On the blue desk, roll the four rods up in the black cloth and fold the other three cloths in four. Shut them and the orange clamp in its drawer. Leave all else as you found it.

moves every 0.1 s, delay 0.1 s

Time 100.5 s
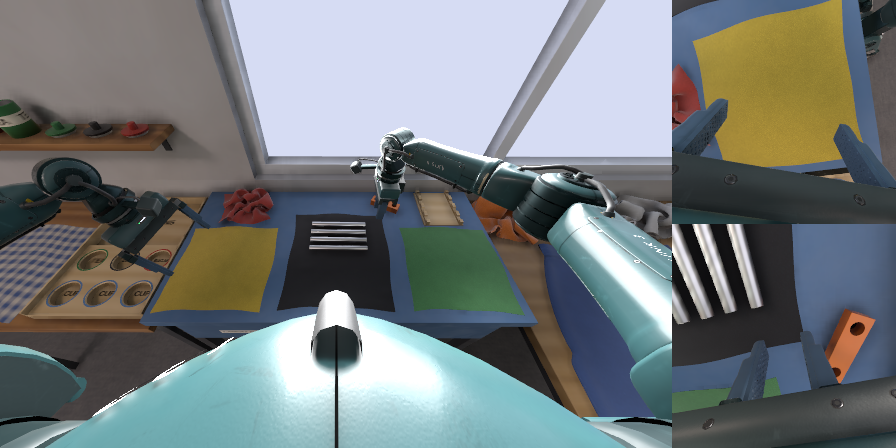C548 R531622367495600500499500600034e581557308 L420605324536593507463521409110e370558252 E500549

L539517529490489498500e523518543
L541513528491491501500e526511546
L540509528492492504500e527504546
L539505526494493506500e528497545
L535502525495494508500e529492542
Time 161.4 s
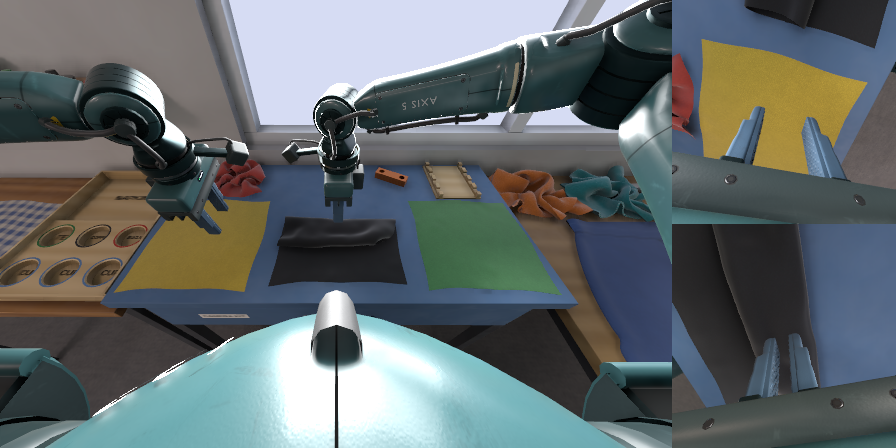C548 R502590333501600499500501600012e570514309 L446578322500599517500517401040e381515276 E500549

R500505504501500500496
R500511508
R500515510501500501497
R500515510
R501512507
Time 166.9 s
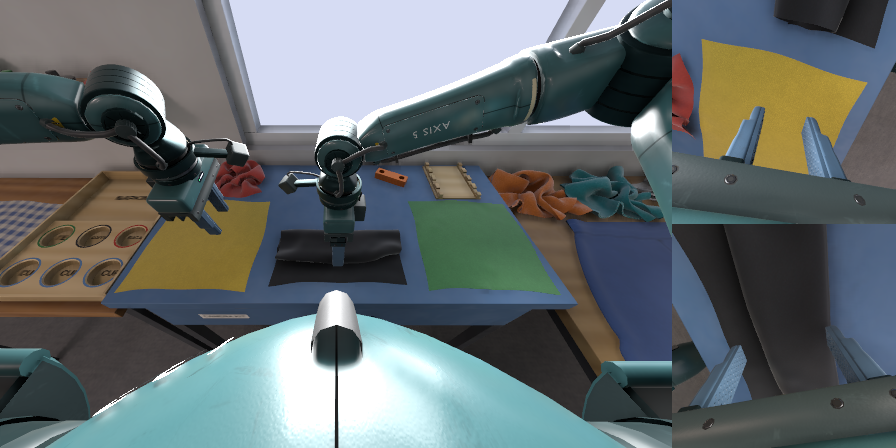C548 R501596319500600501500499600088e572513309 L446578322500599517500517401040e381515276 E500549

R500505502
R500509501
R500511500e496502501
R500511501
R500511501
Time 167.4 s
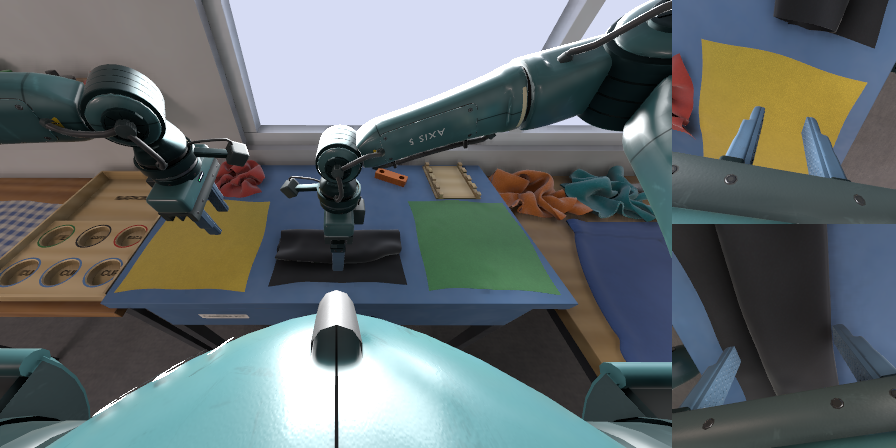C548 R501599319500600501500499600096e571515309 L446578322500599517500517401040e381515276 E500549

R500511500500500500497
R500507501
R500503502500500500497
R500501503
R500500503500500500497
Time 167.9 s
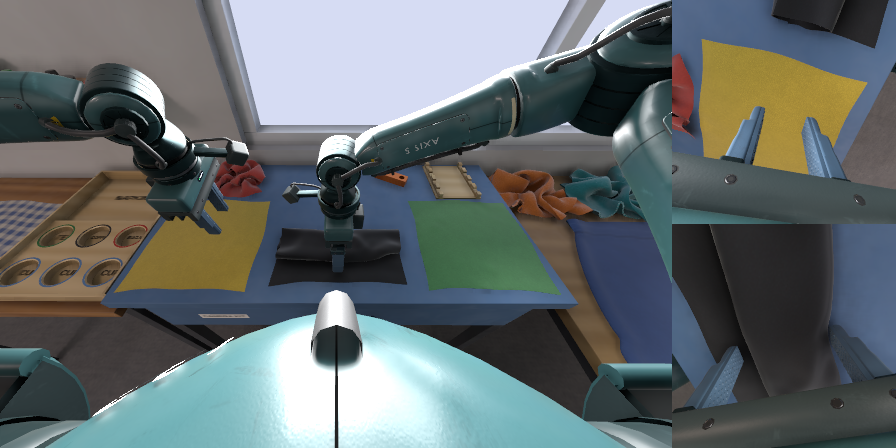C548 R501603320500600501500499600090e570516310 L446578322500599517500517401040e381515276 E500549

R500500503
R500500503500500500497
R500500502
R500500501500500500497
hold
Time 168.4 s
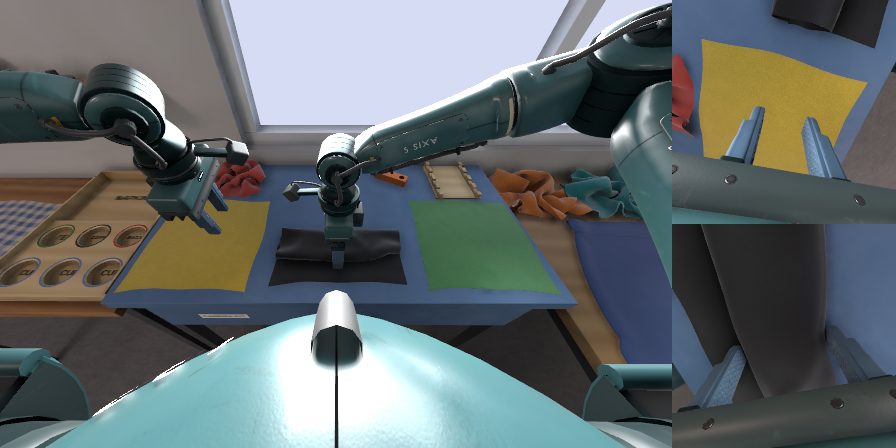C548 R501603322500600501500499600081e570517310 L446578322500599517500517401040e381515276 E500549

R500500500500500500497
hold
R500500500500500500497
hold
R500500500500500500497
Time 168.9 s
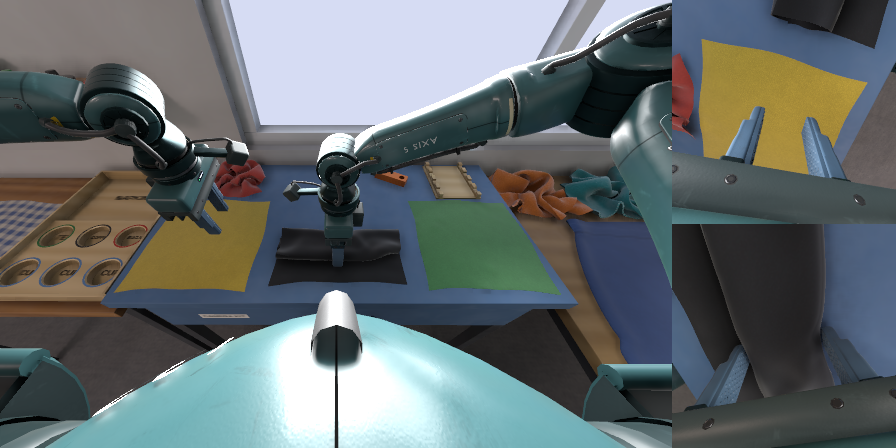C548 R501603322500600501500499600075e570517310 L446578322500599517500517401040e381515276 E500549

hold
R500500499500500500497
hold
R500500500500500500497
hold
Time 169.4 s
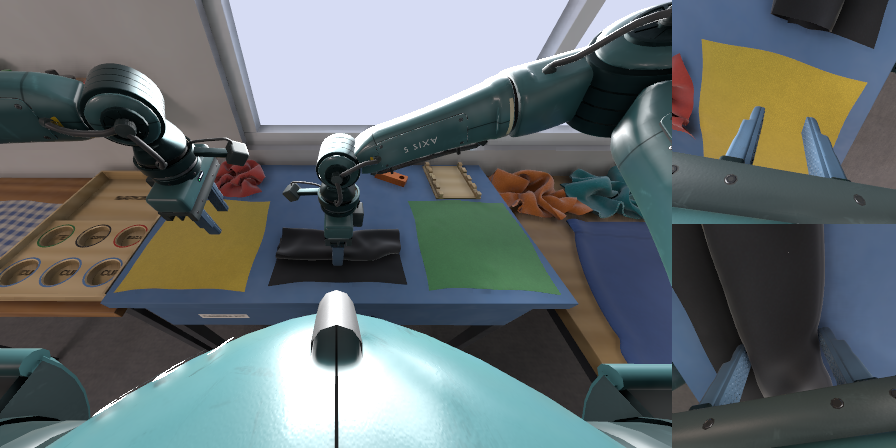C548 R501602322500600501500499600067e570517310 L446578322500599517500517401040e381515276 E500549

R500500500500500500497
hold
R500501500500500500497
hold
R500500500499500500497
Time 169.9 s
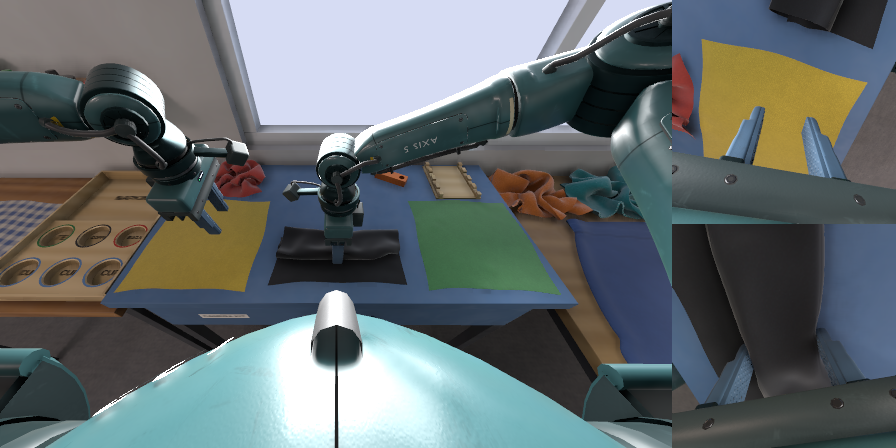C548 R501602322500600501500499600062e570517310 L446578322500599517500517401040e381515276 E500549

hold
hold
hold
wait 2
R501501505
R502501511
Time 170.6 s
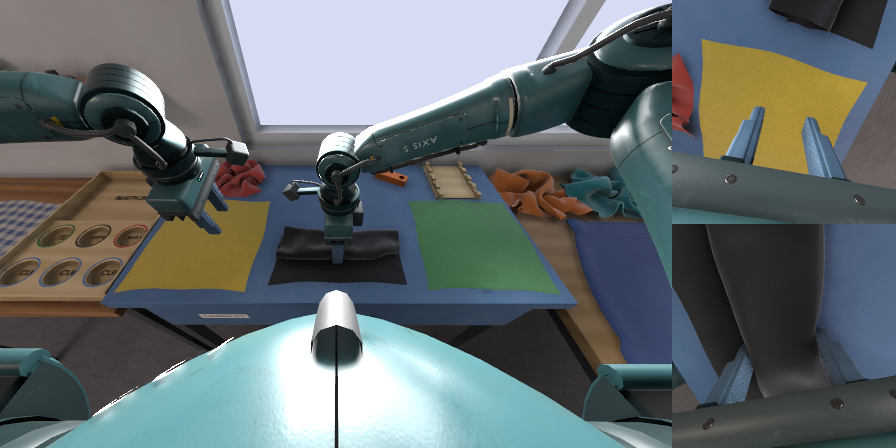C548 R501602322500600500500500600062e570517310 L446578322500599517500517401040e381515276 E500549

R502500518
R500500522
R500500523
R500500523
R500500524501500500500
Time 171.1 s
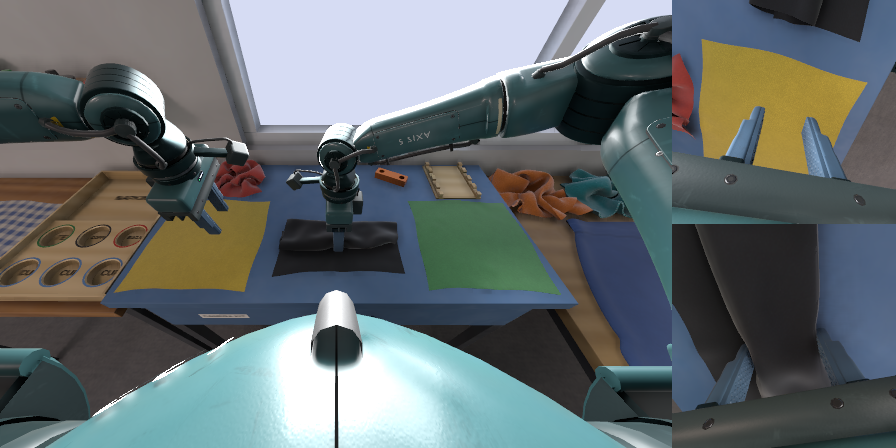C548 R502603330500600500500500600062e569519311 L446578322500599517500517401040e381515276 E500549

R500500524
R500500524
R500500524
R500500524
R500500523
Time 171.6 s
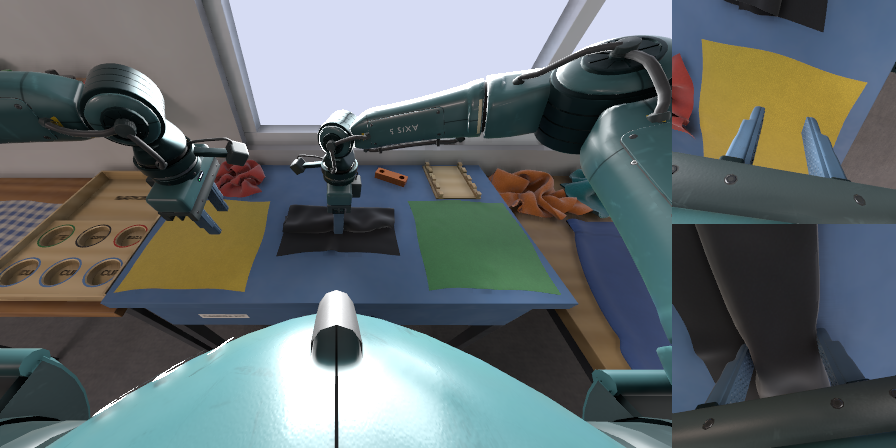C548 R502603343500600500500500600062e566523312 L446578322500598517500517402040e381515276 E500549

R500500523
R500500523
R500500524
R500500524
R500500524
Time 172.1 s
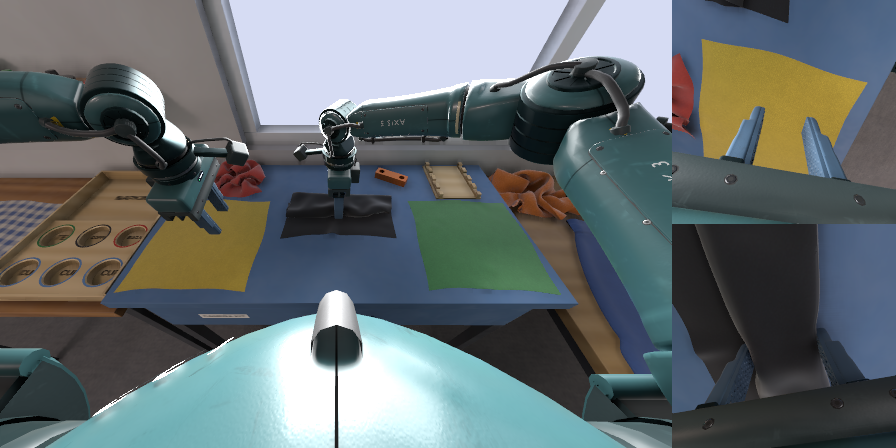C548 R502603355500600500500500600062e562527313 L446578322500598517500517402040e381515276 E500549

R500500523
R500500524
R500500523
R500500518
R500500512
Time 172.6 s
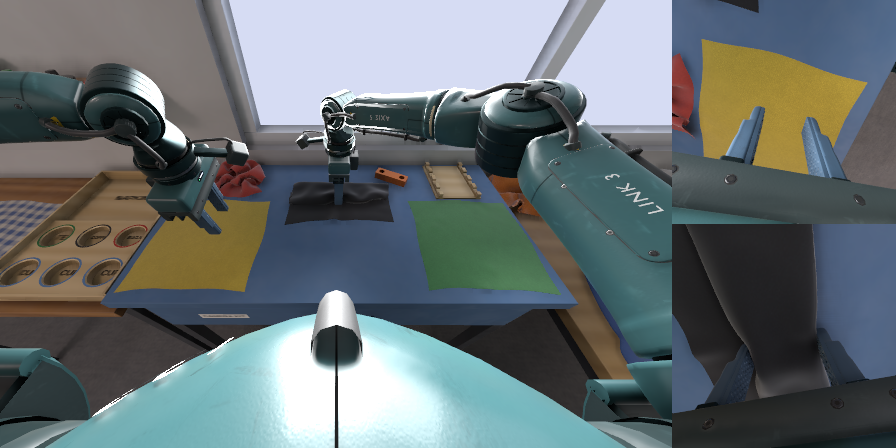C548 R502603367500600500500500600062e553532314 L446578322500599517500517401040e381515276 E500549

hold
hold
R500500501
hold
hold
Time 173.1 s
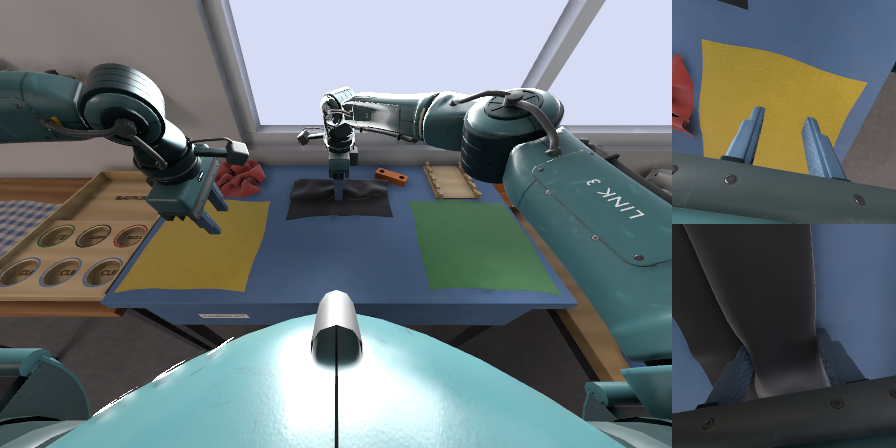C548 R502603370500600500500500600062e550534314 L446578322500599517500517401040e381515276 E500549

hold
R500500500500500500516
hold
hold
hold
hold
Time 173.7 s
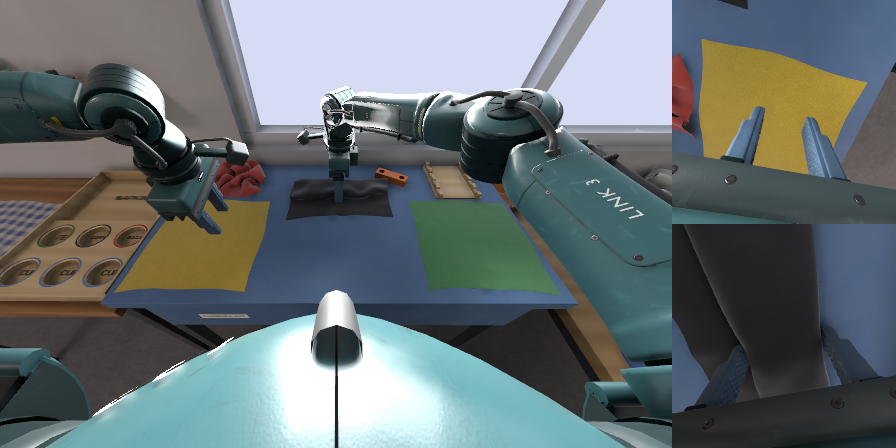C548 R502603370500600501500499600078e550534314 L446578322500599517500517401040e381515276 E500549

hold
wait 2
R500490500
R500480500
R500475500
R500478500500500500497
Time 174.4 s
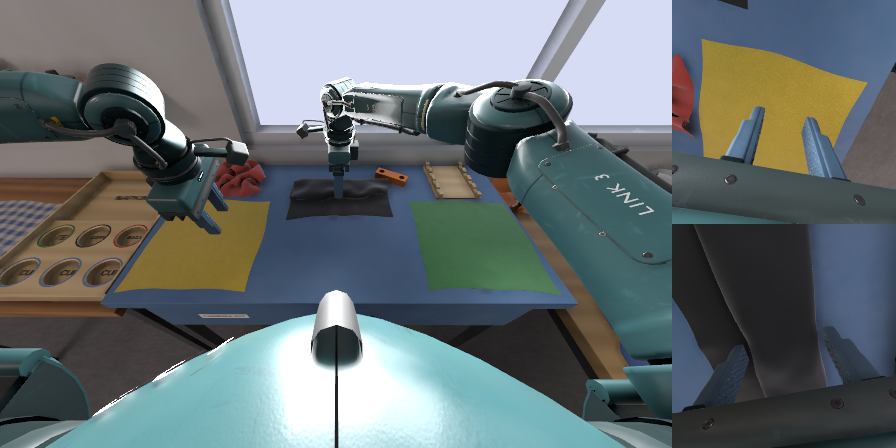C548 R502597370500600501500499600078e551531313 L446578322500599517500517401040e381515276 E500549

R500486502
R500495504
R499501505500500500497
R500501505
R500501505500500500497
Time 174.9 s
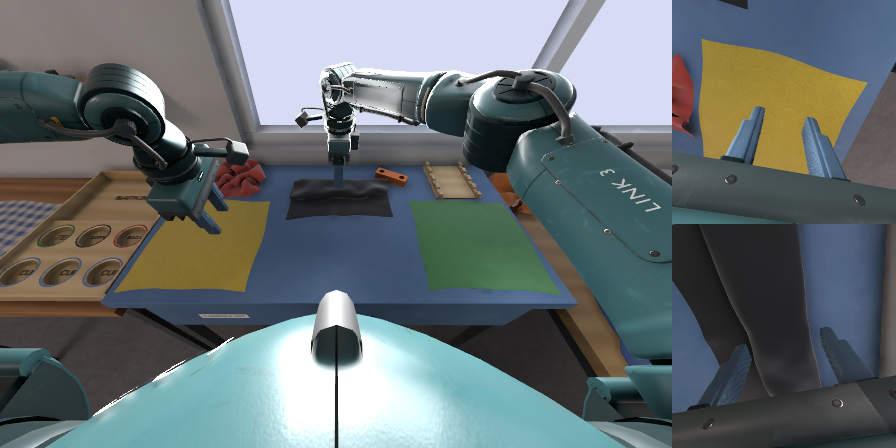C548 R501593372500600501500499600072e549529313 L446578322500599517500517401040e381515276 E500549

R500501505
R500501504500500500497
R501500505
R500500505500500500497
R499501505
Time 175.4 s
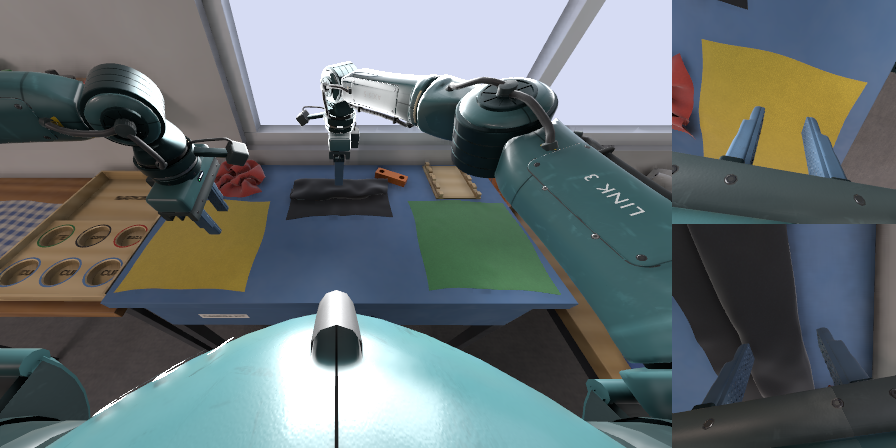C548 R502593374500600501500499600063e546531313 L446578322500599517500517401040e381515276 E500549

R499505503500500500497
R500509501
R500512500500500499497
R500511500
R500509500500500500497
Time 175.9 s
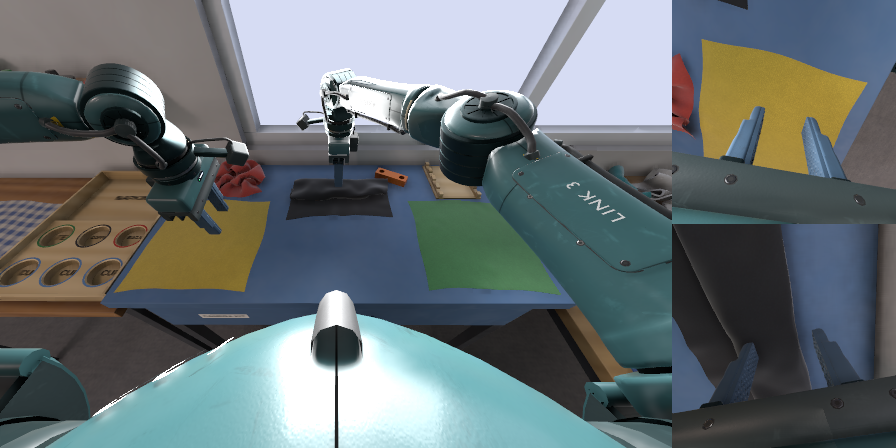C548 R501597375500600500500500600057e543534312 L446578322500599517500517401040e381515276 E500549

R501507499
R501504499500500500497
hold
R500500500500500500497
hold
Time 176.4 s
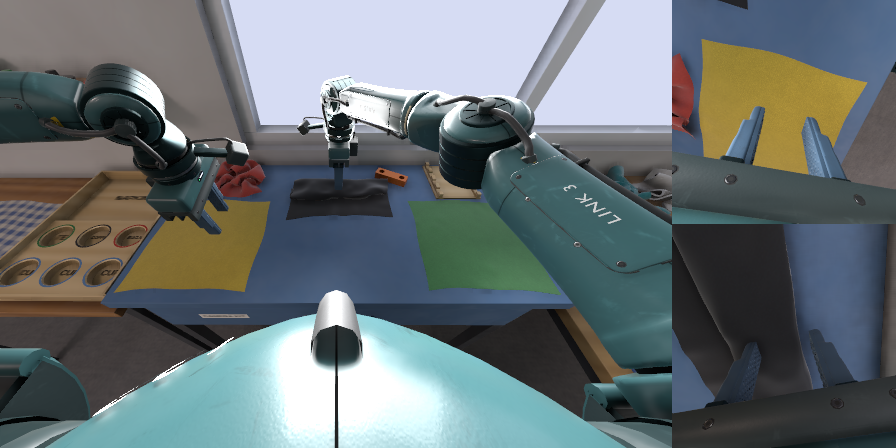C548 R502599375500600500500500600048e543535313 L446578322500599517500517401040e381515276 E500549

R500501500500500500497
hold
R500501500500500500497
hold
R500501500500500500497
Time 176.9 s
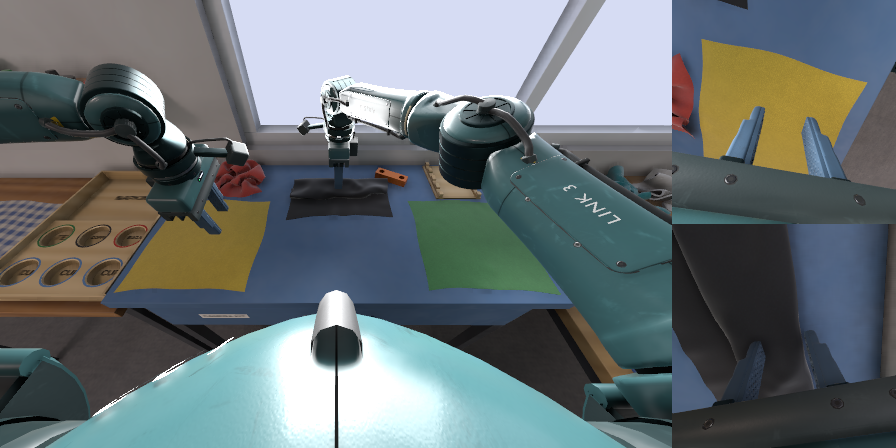C548 R502599375500600500500500600042e543535313 L446578322500599517500517401040e381515276 E500549

hold
R500500500501500500497
hold
R500501497500500500497
R500501493
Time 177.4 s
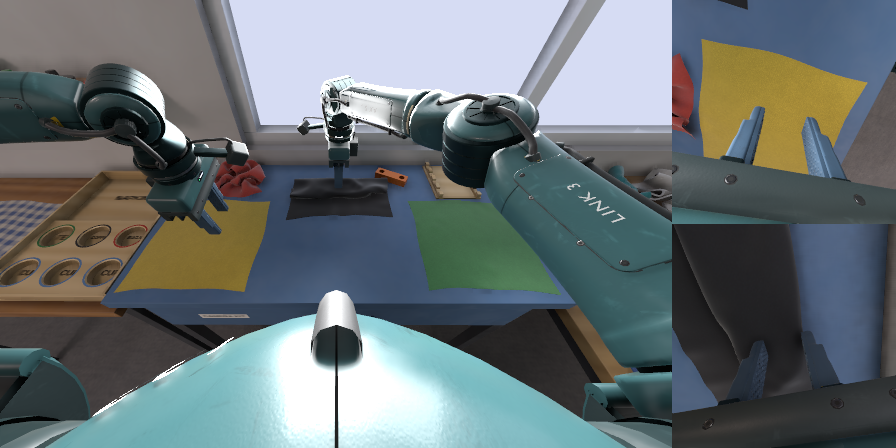C548 R502599375500600501500499600033e544535313 L446578322500599517500517401040e381515276 E500549

R500500491500500500497
R500500491
R500500490500500500497
R500500490e510490500
R500500490500500500497e509491500
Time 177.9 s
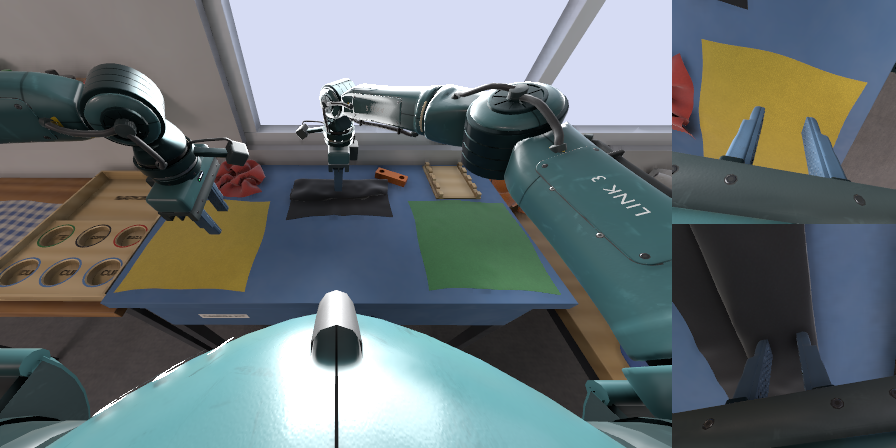C548 R502599370500600501500499600027e550532313 L446578322500599517500517401040e381515276 E500549

R500500490
R500501490500500501497
R500500490
R499500490499500500497
R499500490
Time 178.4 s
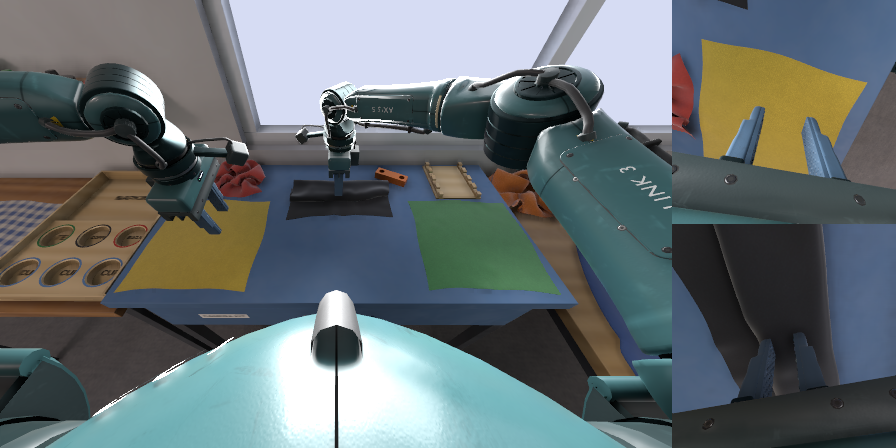C548 R502599365500600501500499600018e555528313 L446578322500599517500517401040e381515276 E500549

R500500490500500500497
R500500490
R500500490500500500497
R500500490
R500500491500500500497
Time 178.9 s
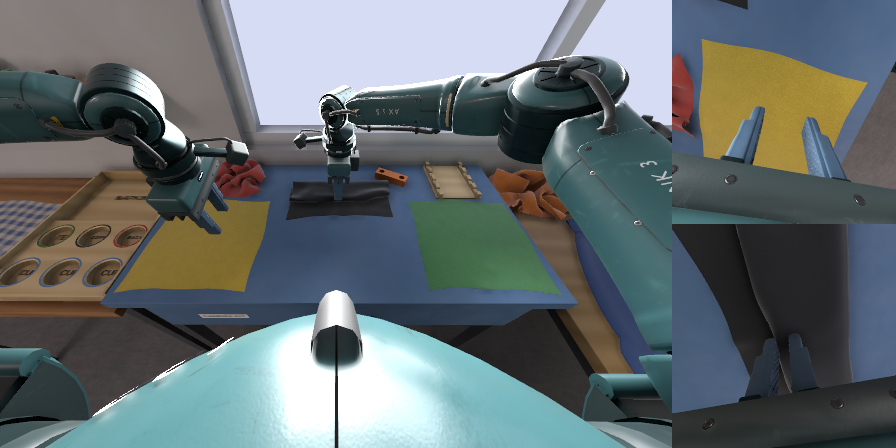C548 R501599359500600501500499600012e559526313 L446578322500599517500517401040e381515276 E500549

R500500491
R500500490500500500497
R500500490
R500500490
R500500491
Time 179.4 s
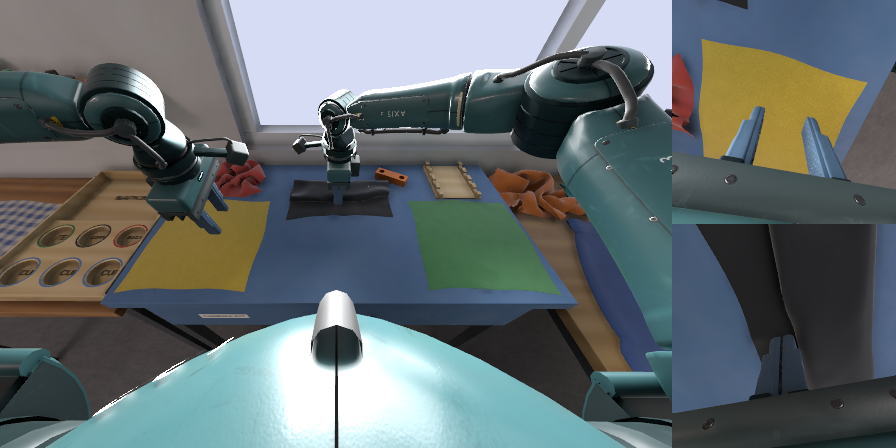C548 R502599354500600501500499600000e562524313 L446578322500599517500517401040e381515276 E500549

R500500493
hold
hold
hold
hold
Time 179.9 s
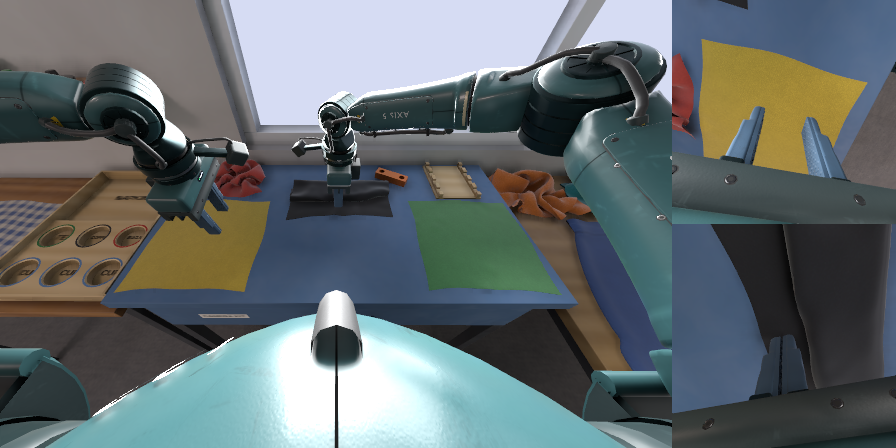C548 R502599352500600501500499600000e563523313 L446578322500599517500517401040e381515276 E500549

hold
hold
hold
R500488500
R499479504
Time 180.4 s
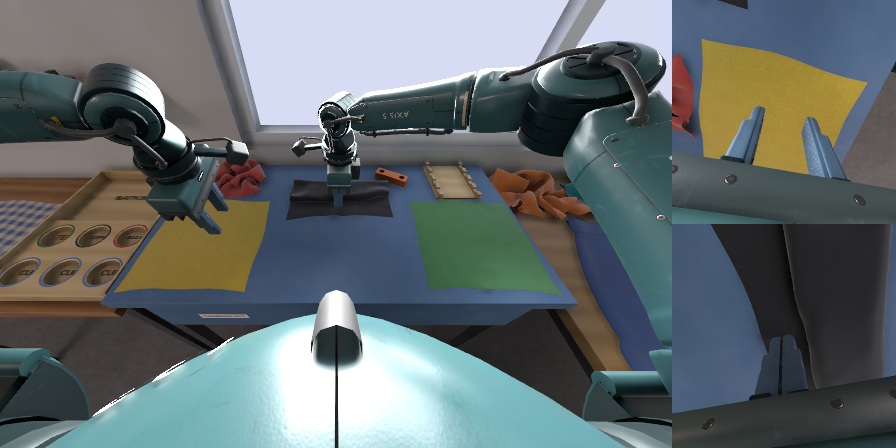C548 R502599352500600501500499600000e563524313 L446578322500599517500517401040e381515276 E500549

R500482522
R500495539
R501501545
R500502540
R500503534
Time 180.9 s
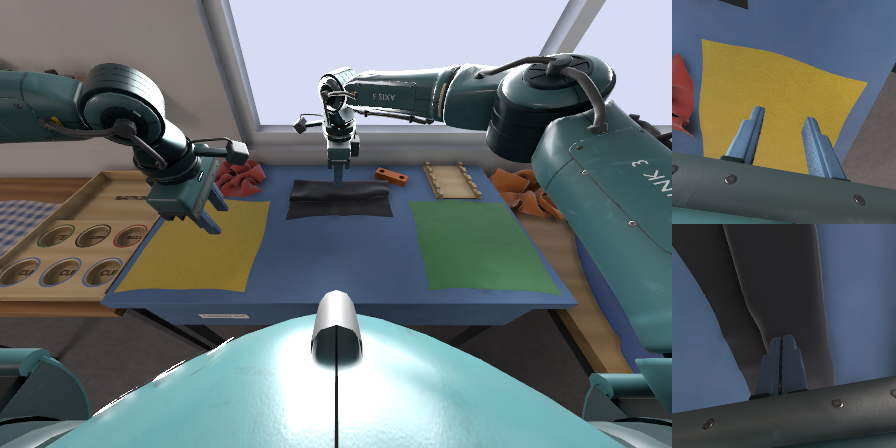C548 R502593367500600500500500600000e555526313 L446578322500599517500517401040e381515276 E500549

R500509520
R500514507
R501510501
hold
R500500501
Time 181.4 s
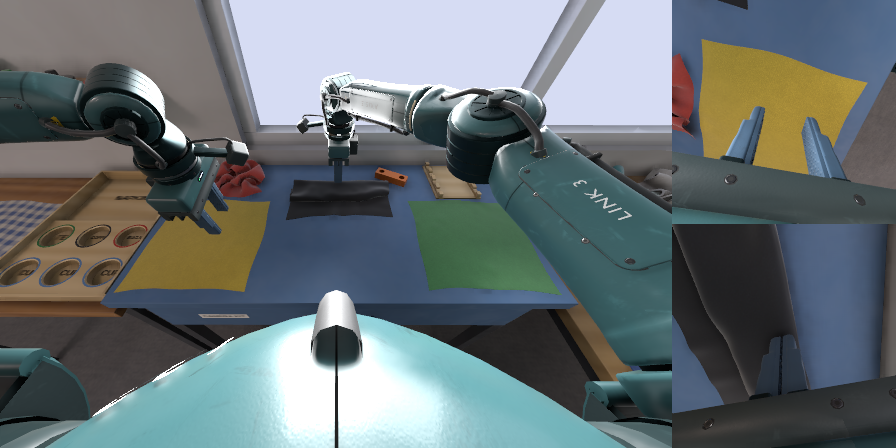C548 R501597374500600501500499600000e545533313 L446578322500599517500517401040e381515276 E500549

hold
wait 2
R500501500
R500502500
R500503500
R500503499
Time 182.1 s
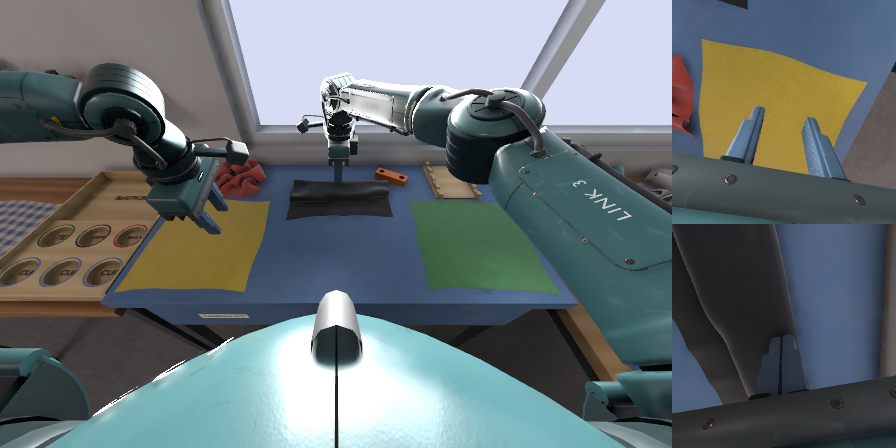C548 R501598374500600501500499600000e545533313 L446578322500599517500517401040e381515276 E500549

R500503499
R500503500
R500503500
R500504500
R500500500
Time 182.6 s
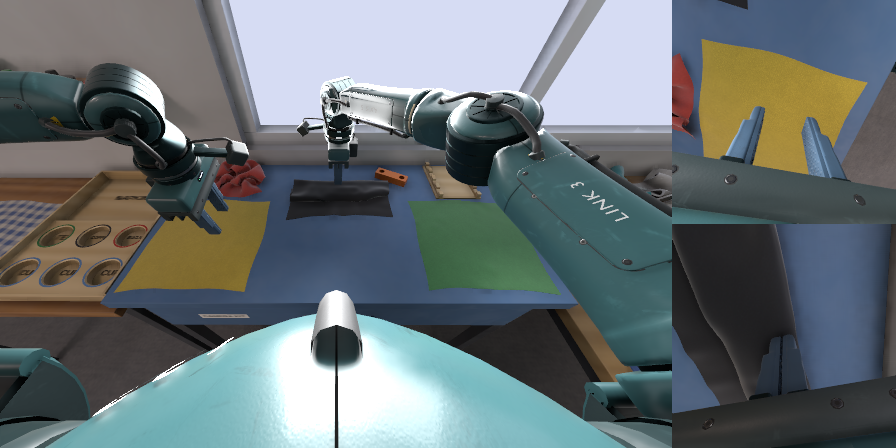C548 R501599374500600501500499600001e545534313 L446578322500599517500517401040e381515276 E500549

hold
hold
hold
hold
hold
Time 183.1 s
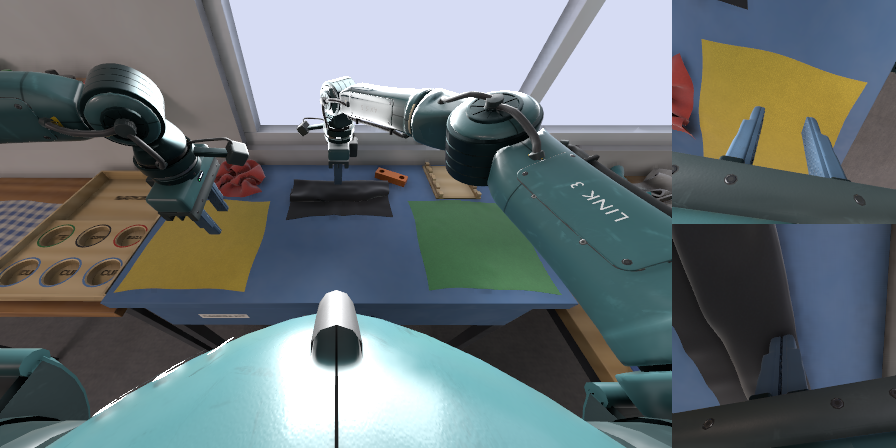C548 R501599374500600501500499600001e545534313 L446578322500599517500517401040e381515276 E500549

R500501498
R500501496
R501501493
R500501491
R500502490
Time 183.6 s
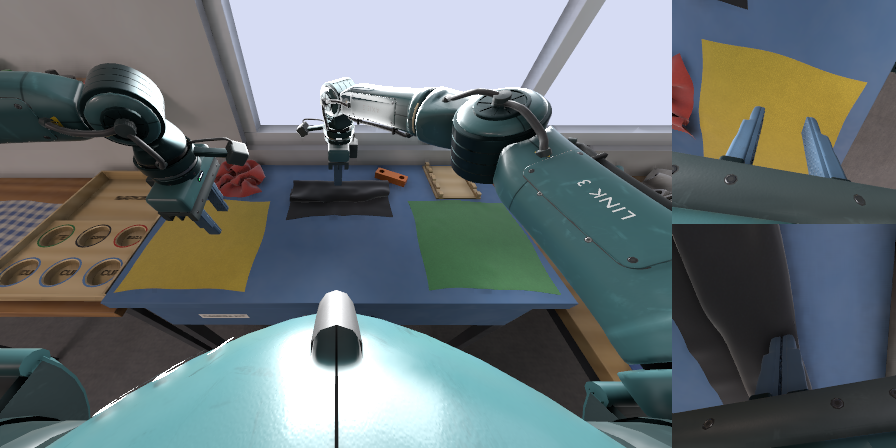C548 R501599372500600501500499600000e547533313 L446578322500598517500517402040e381515276 E500549

R500502489
R500502489
R500501489
R500501490
R500502489
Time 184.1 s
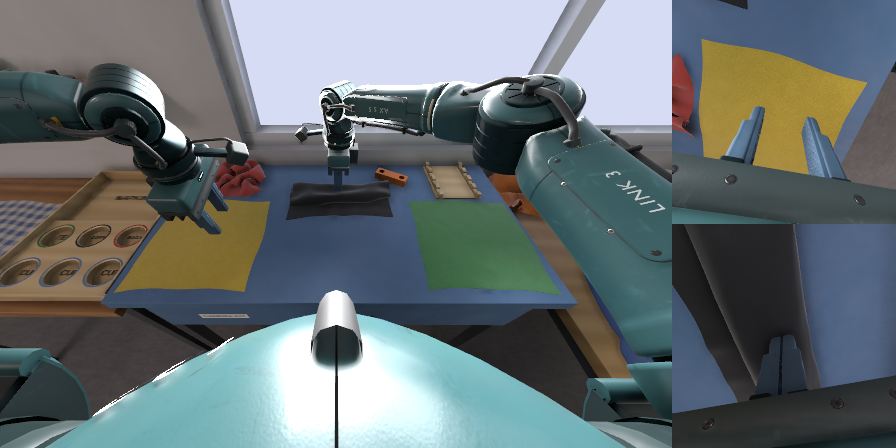C548 R501599367500600501500499600000e553530314 L446578322500599517500517401040e381515276 E500549

R501501489
R501501489
R500501490
R500501490
R500501489
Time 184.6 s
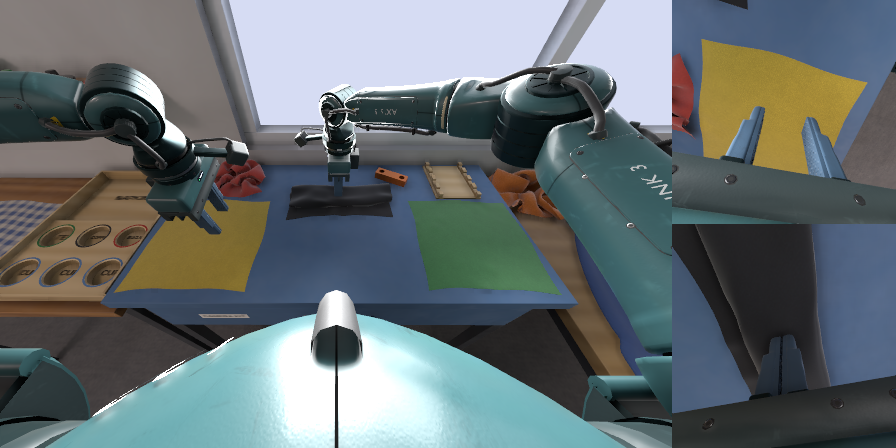C548 R502599362500600501500499600000e558528313 L446578322500599517500517401040e381515276 E500549

R500501489
R500501490
R500501490
R500501489
R500501489
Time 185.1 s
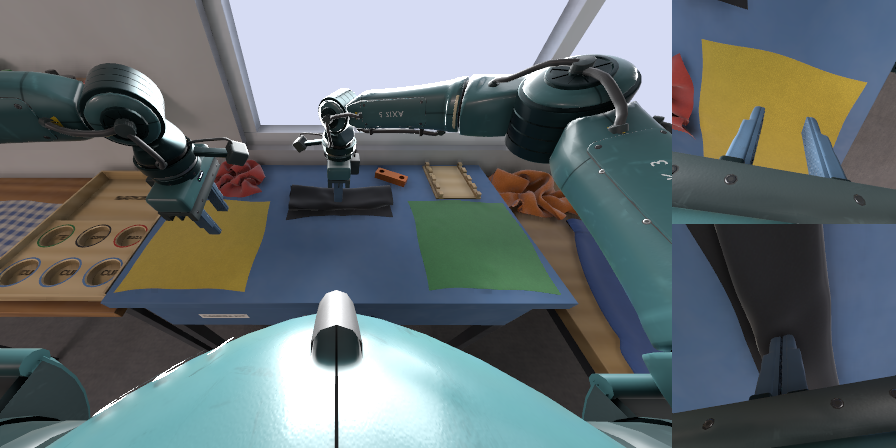C548 R502599356500600501500499600000e561526313 L446578322500599517500517401040e381515276 E500549

R500501490
R500501491
R500501494
hold
hold
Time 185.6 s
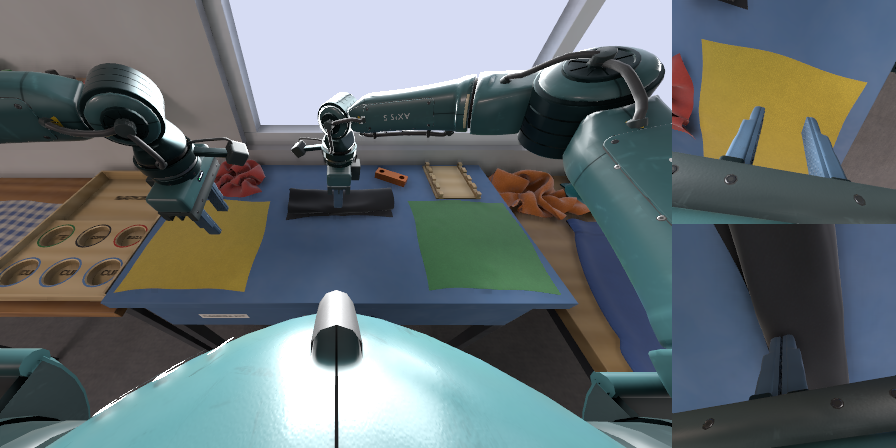C548 R502599351500600501500499600000e564524313 L446578322500599517500517401040e381515276 E500549

hold
R500490500
R500480502
R500482512
R500493522
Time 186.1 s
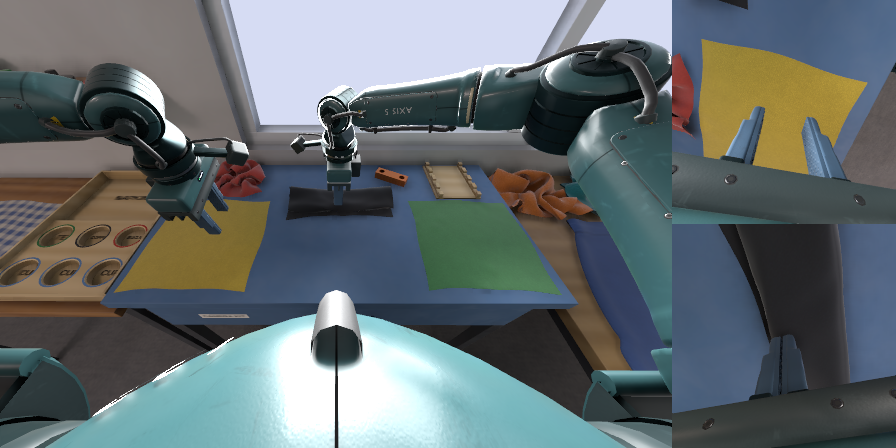C548 R502595351500600501500499600000e564522312 L446578322500599517500517401040e381515276 E500549

R500501528
R500503528
R500508518
R500513507
R500510501
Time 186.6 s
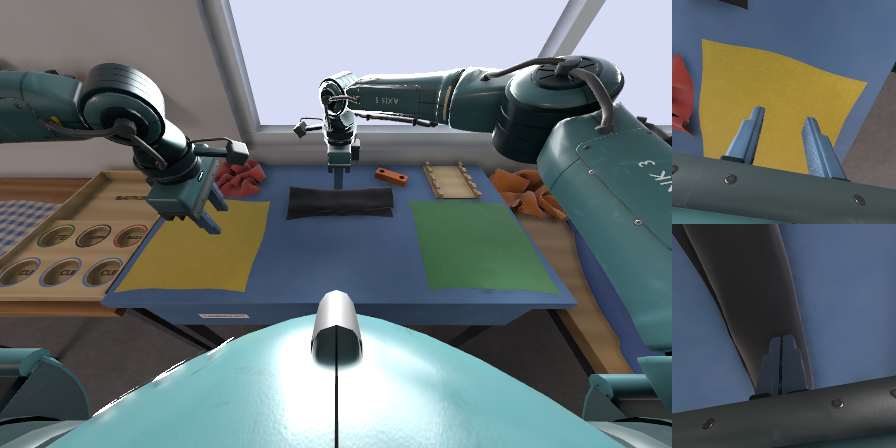C548 R502595363500600500500500600000e557527313 L446578322500599517500517401040e381515276 E500549

R500504500
R500500500500500500500
R500500500
hold
hold
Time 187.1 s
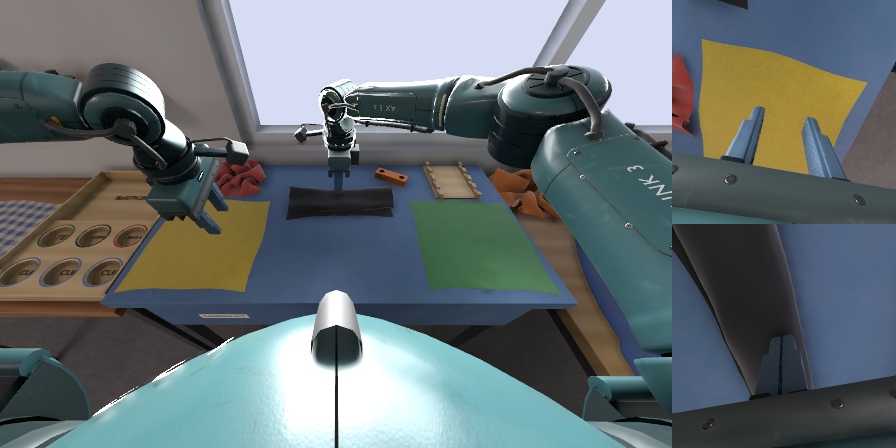C548 R502598363500600501500499600000e557528313 L446578322500599517500517401040e381515276 E500549

hold
R500501500
R500502500
R500503500
R500504500
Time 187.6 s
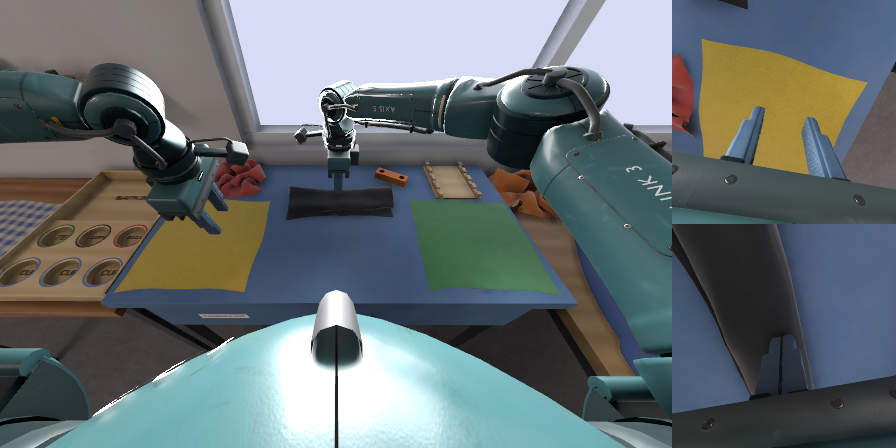C548 R501598363500600501500499600000e557528313 L446578322500599517500517401040e381515276 E500549

R500504500
R500503500
R500500500
hold
hold
hold
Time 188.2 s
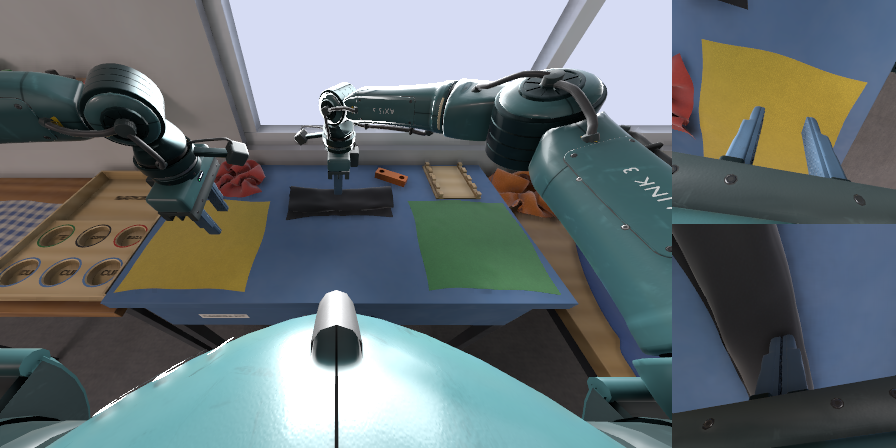C548 R501599363500600501500499600000e556529314 L446578322500599517500517401040e381515276 E500549

hold
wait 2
R500501499
R500501497
R501501494
R501501491
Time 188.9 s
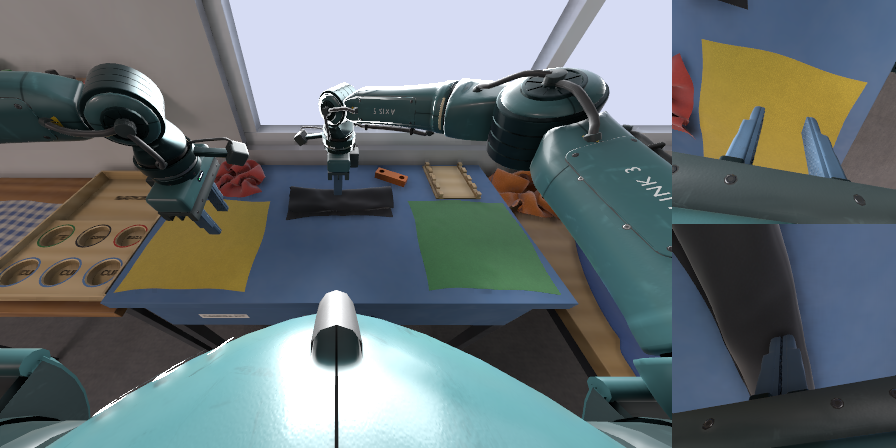C548 R501599363500600501500499600000e557529314 L446578322500599517500517401040e381515276 E500549

R500501490
R500501490
R500501490
R500501490
R500501490
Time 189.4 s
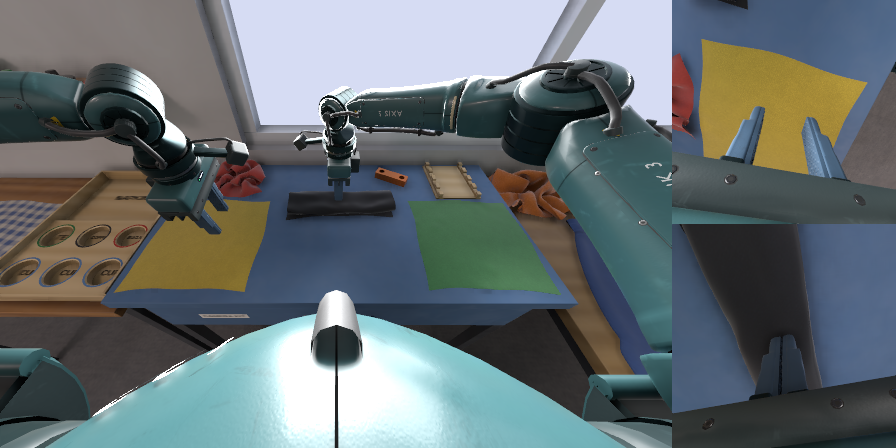C548 R502599358500600501500499600000e560527313 L446578322500599517500517401040e381515276 E500549

R500501490
R500501490
R500501489
R499501490
R499501490
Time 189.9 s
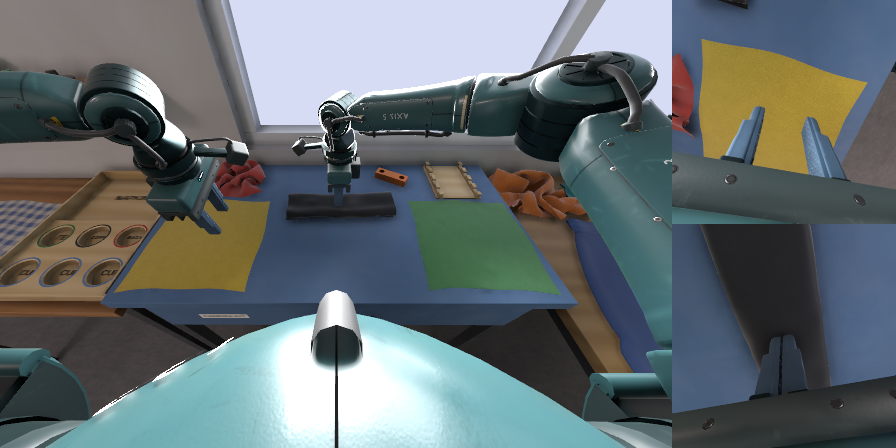C548 R502599352500600501500499600000e563525313 L446578322500599517500517401040e381515276 E500549

R500502490
R500502490
R500502490
R500502490
R500501490
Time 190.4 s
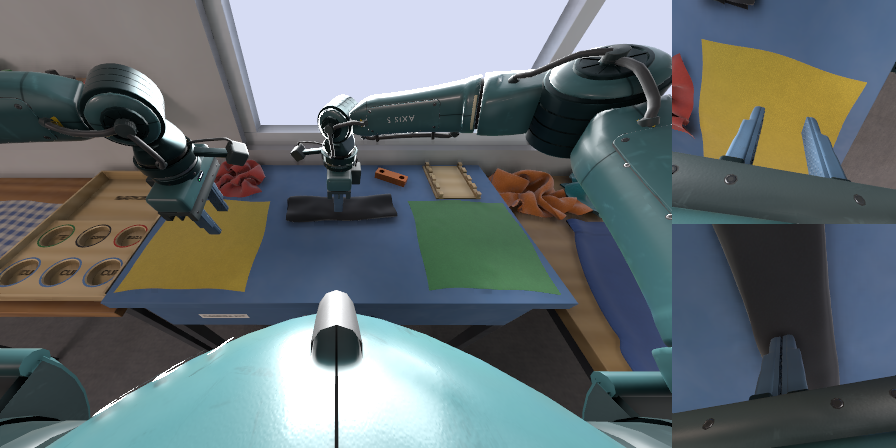C548 R502599347500600501500499600000e566524313 L446578322500599517500517401040e381515276 E500549

R500501490
R500502490
R499502490
R499501490
R500501491
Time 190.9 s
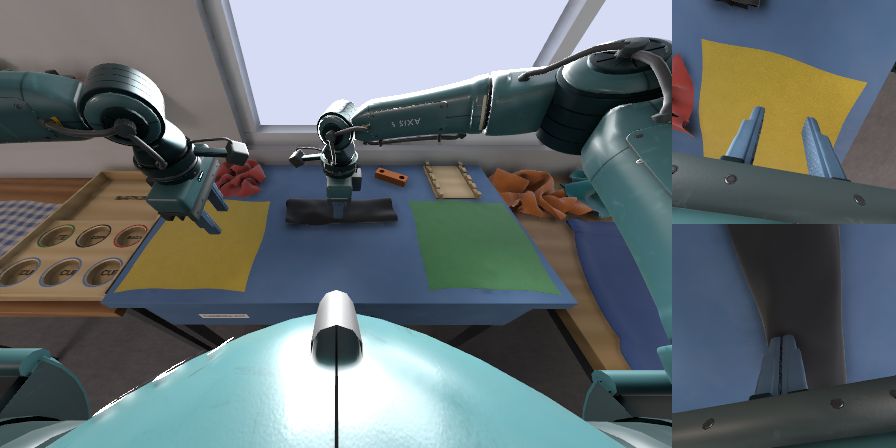C548 R502599342500600501500499600000e568523312 L446578322500599517500517401040e381515276 E500549

R500501494
hold
hold
hold
hold
R500494500
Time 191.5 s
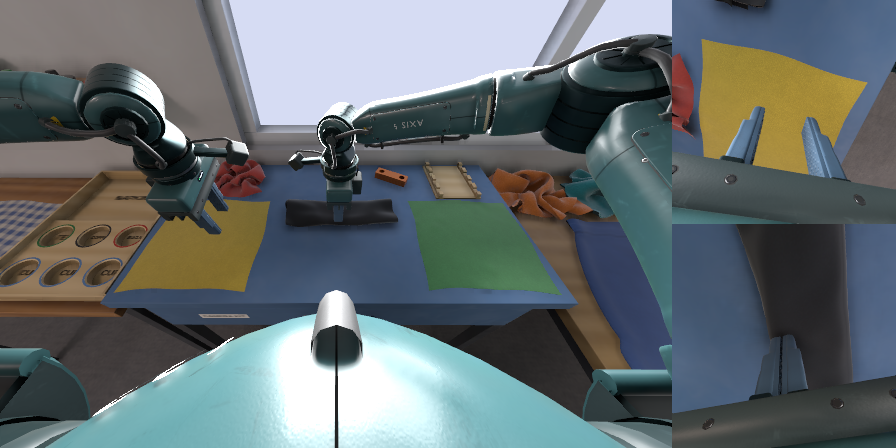C548 R502599340500600501500499600001e569522312 L446578322500599517500517401040e381515276 E500549

R500486500
R499481500
R502481500500500500512
R517484500
R532486499500500500524e529489491
